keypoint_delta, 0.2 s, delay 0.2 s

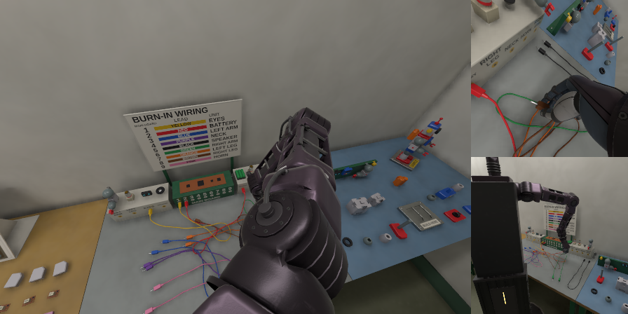R 103 709 382, -35 94 -4, 92 35 17, 6, tips 12 31 105, 21 49 106, 5 51 105, -8 36 47, -18 35 43. Base. Head -60 46. Camera 795, 0 72 69, 100 0 0

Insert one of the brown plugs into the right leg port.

R525521510500501507488497502t504518493i497488495m500494497r500500500l501499501 B500500500 E501500
